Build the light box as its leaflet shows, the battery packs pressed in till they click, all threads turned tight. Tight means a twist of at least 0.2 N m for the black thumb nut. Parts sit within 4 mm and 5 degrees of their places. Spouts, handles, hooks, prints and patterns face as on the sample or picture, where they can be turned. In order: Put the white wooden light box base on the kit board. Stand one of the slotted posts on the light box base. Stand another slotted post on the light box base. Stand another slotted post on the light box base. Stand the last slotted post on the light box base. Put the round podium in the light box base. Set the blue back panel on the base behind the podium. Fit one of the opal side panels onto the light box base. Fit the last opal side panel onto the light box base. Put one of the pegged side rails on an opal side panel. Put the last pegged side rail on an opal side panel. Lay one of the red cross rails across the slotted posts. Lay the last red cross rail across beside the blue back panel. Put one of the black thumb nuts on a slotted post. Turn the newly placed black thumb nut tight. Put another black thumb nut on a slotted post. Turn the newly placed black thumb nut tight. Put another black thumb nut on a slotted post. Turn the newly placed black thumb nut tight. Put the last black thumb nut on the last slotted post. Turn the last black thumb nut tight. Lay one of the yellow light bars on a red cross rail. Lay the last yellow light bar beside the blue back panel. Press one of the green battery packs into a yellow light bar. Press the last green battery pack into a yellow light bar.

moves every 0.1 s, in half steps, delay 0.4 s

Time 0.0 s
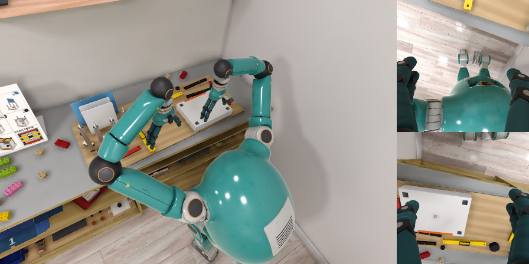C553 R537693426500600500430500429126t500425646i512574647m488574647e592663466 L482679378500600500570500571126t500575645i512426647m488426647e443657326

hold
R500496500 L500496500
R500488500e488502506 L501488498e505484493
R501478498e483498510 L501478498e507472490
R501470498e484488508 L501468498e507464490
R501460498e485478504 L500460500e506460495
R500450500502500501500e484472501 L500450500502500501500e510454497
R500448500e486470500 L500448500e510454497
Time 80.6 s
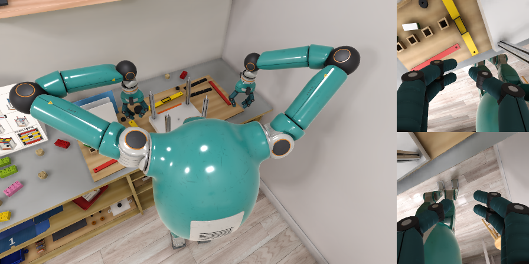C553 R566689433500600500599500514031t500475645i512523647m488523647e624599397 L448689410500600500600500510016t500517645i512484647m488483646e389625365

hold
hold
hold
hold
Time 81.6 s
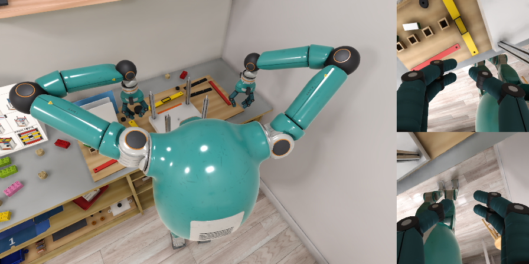C553 R566689433500600500599500514031t500475645i512523647m488523647e624599397 L448687411500600501599500511018t500518645i512483647m488483646e389624365

L475532623502446501500
L475552616500450500500
L478572606502454501500
L480588595502458501500
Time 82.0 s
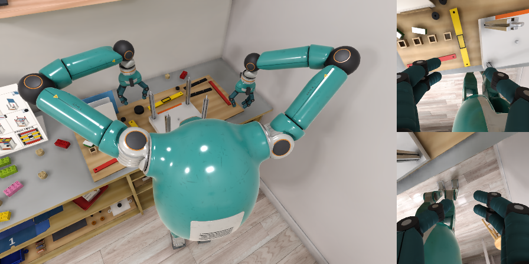C553 R566689433500600500599500514031t500475645i512523647m488523647e624599396 L444679429501600500591499541071t500545646i512457647m488457647e393623374

L485602580502464501500e531546556
L487612564502468501500e530550551
L490618548502474501500
L494618534502480501500
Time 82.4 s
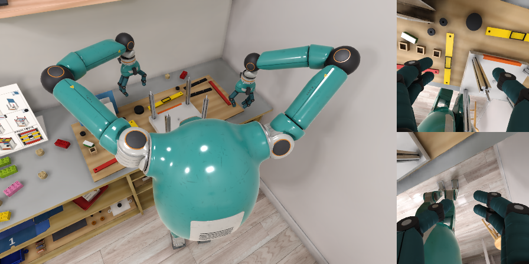C553 R566689433500600500599500514031t500475645i512523647m488523647e624599396 L439689454501600500570499572087t500553646i512449647m488449647e400628390

L497602521502488501500
L498584511502494501500
L500560504
L502538501
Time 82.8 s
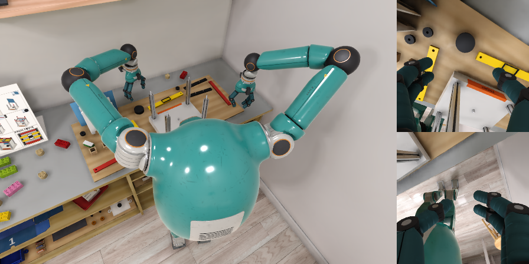C553 R566689433500600500599500514031t500475645i512523647m488523647e624599397 L437711468501600500550500586087t500553646i512449647m488448647e407639401

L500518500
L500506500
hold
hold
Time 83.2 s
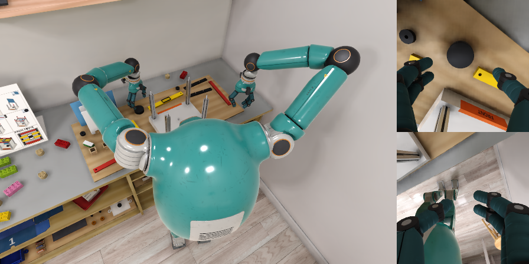C553 R566689433500600500599500514031t500475645i512523647m488523647e624599396 L436730471500600500545500589087t500553646i512449647m488448647e410649405

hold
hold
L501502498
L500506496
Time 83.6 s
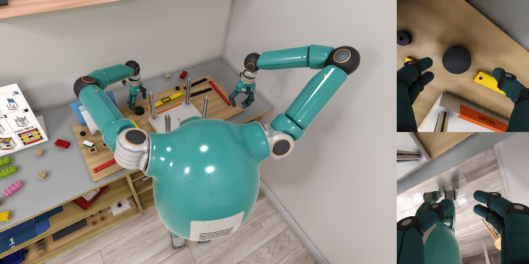C553 R566689433500600500599500514031t500475645i512523647m488523647e624599396 L436732471500600501545500589087t500553646i512449647m488448647e410651405

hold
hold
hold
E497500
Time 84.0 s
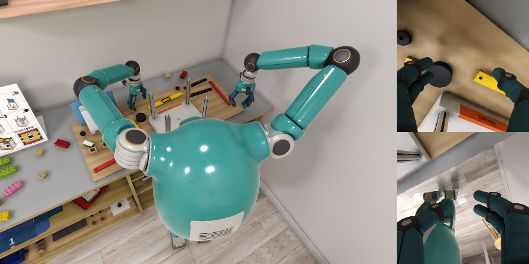C553 R566689433500600500599500514031t500475645i512523647m488523647e624599397 L436732471500600501545499589087t500553646i512449647m488448647e410651405

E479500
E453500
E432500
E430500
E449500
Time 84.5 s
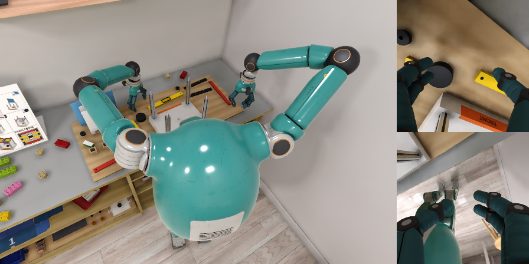C553 R566689433500600500599500514031t500475645i512523647m488523647e624599397 L436733471500600501545500589087t500553646i512449647m488448647e410651405

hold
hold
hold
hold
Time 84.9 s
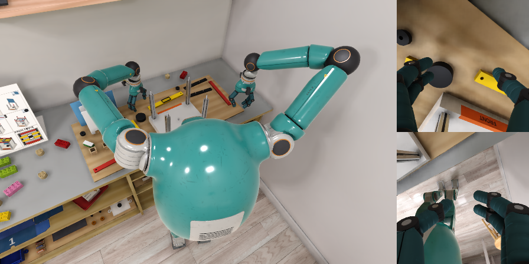C553 R566689433500600500599500514031t500475645i512523647m488523647e624599397 L436733471500600501545500589087t500553646i512449647m488448647e410651405

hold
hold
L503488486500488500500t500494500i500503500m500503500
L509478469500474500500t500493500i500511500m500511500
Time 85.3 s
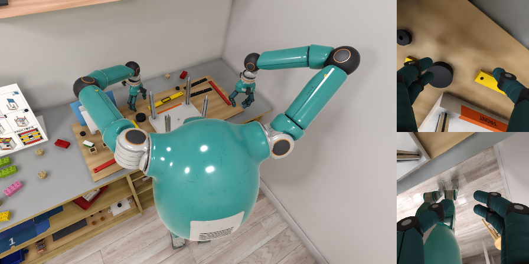C553 R566689433500600500599500514031t500475645i512523647m488523647e624599397 L436733471500600501545500589087t500553646i512449647m488448647e410651405

L512480454500458498500
L514490446498448498500t500494500i500504500m500505500
L511500449498450500500t500502500
L508510461498458500500t500492499i500508499m500508499e487488485
L507516475498470500500t500501500i500503500m500502500
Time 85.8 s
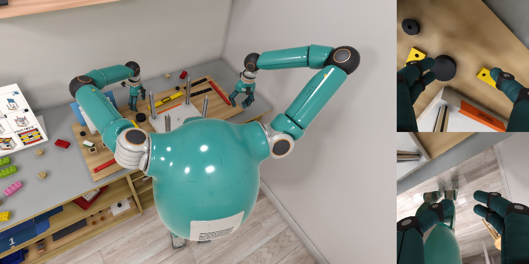C553 R566689433500600500599500514031t500475645i512523647m488523647e624599397 L437730467500600501533499594077t500548646i512454647m488454647e408649403

L505518487500480500500t500497500i500502500
L501512494t500499500
hold
L500500500t500498500
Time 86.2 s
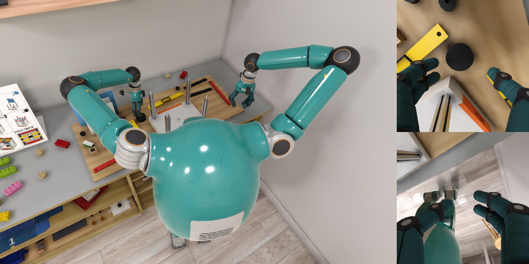C553 R566689433500600500599500514031t500475645i512523647m488523647e624599397 L439731457500600501500499600067t500544645i512460647m488460646e403645398

hold
L500504500
L498518502
L495532503
L497538503
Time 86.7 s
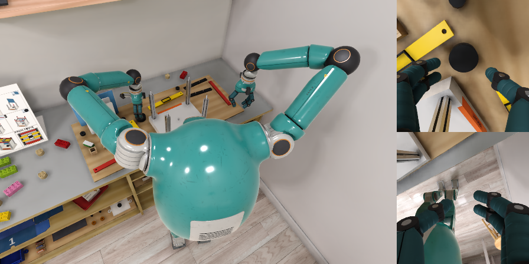C553 R566689433500600500599500514031t500475645i512523647m488523647e624599397 L440732456500600501494499600065t500542645i512460647m488460647e403645397

L499534504
L500530500
L498524500
L500516500
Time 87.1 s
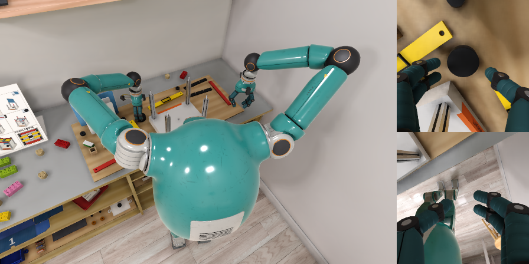C553 R566689433500600500599500514031t500475645i512523647m488523647e624599397 L439737456500600501494499600065t500542646i512460647m488460647e403648398

L500506500500500498500
hold
hold
Lt500496500i500504500m500504500
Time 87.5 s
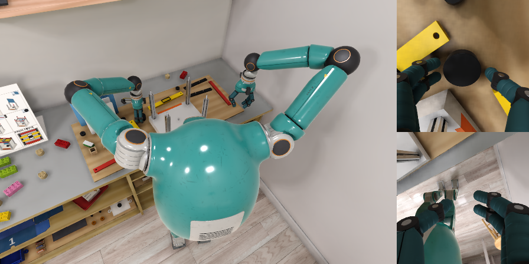C553 R566689433500600500599500514031t500475645i512523647m488523647e624599397 L439743457500600501494499600065t500542646i512460647m488460647e404651399

Lt500495500i500505500m500505500
Lt500495500i500505500m500505500
Lt500495500i500505500m500505500
Lt500495500i500505500m500505500
Lt500495500i500505500m500505500
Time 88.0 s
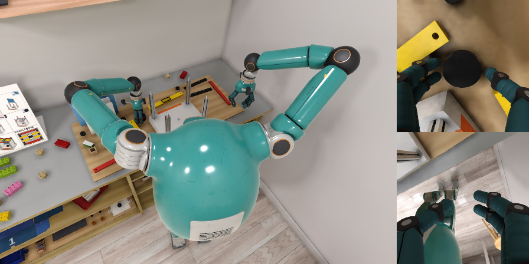C553 R566689433500600500599500514031t500475645i512523647m488523647e624599397 L439743457501600501494499600064t500541646i512460647m488460647e404652399

Lt500498500i500501500m500505500
Lt500498500i500502500m500502500
Lt500492498i500506499m500505499
Lt500487497i500510498m500508498
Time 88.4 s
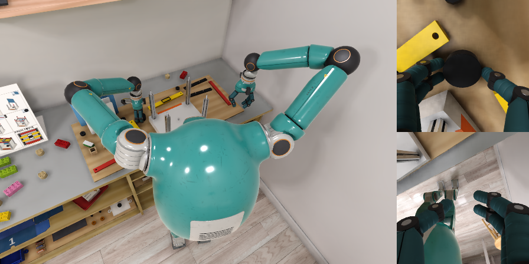C553 R566689433500600500599500514031t500475645i512523647m488523647e624599397 L439743457501600501494499600052t500535646i512466647m488466647e404652399

Lt500485497i500511498m500510498
Li500512498m500511498
Lt500486497
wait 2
L500480500
L501460504
L509450526
L520452549
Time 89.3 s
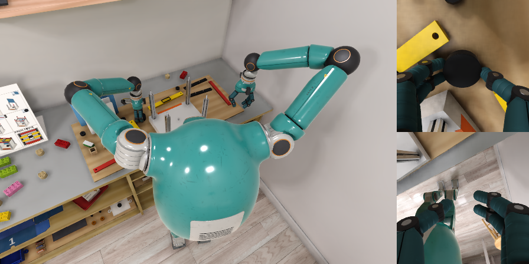C553 R566689433500600500599500514031t500475645i512523647m488523647e624599397 L439743457501600501494499600048t500533645i512468647m488468647e404652399

L540448572
L556448580500500502500
L578448566
L594450539500502502500
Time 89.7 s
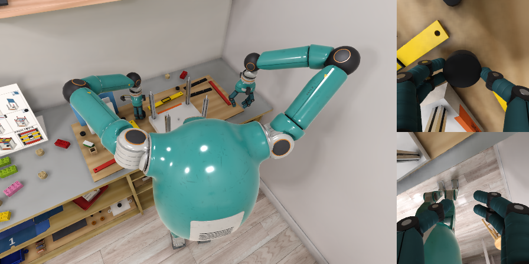C553 R566689433500600500599500514031t500475645i512523647m488523647e624599396 L440737459501600501494499600048t500533645i512468647m488468647e404649399

L603460504500502502500e558474533
L606476474500502502500
L603496449
L596510435
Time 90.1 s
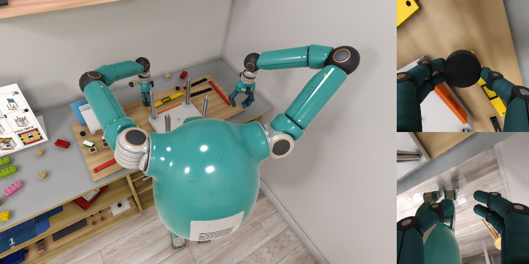C553 R566689433500600500599500514031t500475645i512523647m488523647e624599397 L451726473501600500494500600048t500533645i512468647m488468647e417647410

L581522430
L569528429500498498500
L553526434
L539518443498498498500
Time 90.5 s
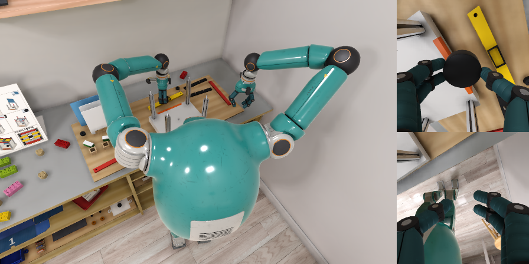C553 R566689433500600500599500514031t500475645i512523647m488523647e624599397 L474720469499600500496500600048t500533645i512468647m488468647e427643415

L523510458498498498500
L514504472
L505500487
L501498496
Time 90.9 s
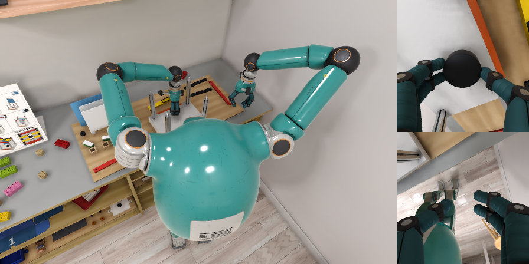C553 R566689433500600500599500514031t500475645i512523647m488523647e624599397 L489725455499600501495499600048t500533645i512468647m488468647e430643417

hold
hold
hold
hold
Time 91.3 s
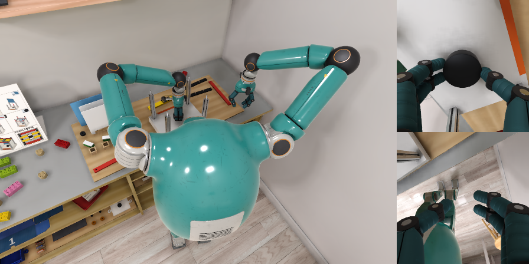C553 R566689433500600500599500514031t500475645i512523647m488523647e624599397 L493727448500600500494500600048t500533645i512468647m488468647e430643417

L502502500
L502506500500500498500
L502510500501500496500
L502512500
L502512500
L502512500
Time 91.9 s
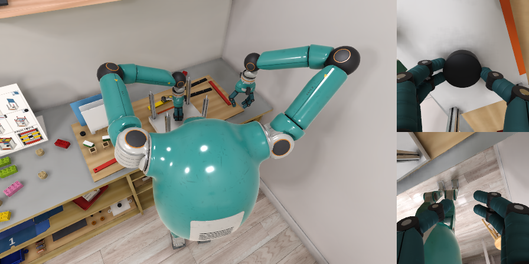C553 R566689433500600500599500514031t500475645i512523647m488523647e624599397 L493727448501600500494500600048t500533645i512468647m488468647e430643417

L500512500
L500512500
L500510500
L500510500
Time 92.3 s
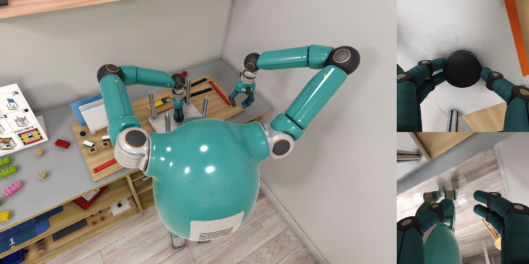C553 R566689433500600500599500514031t500475645i512523647m488523647e624599397 L493729449502600501494499600048t500533645i512468647m488468647e430644417

L500510500
hold
hold
Lt500492499i500507499m500506499
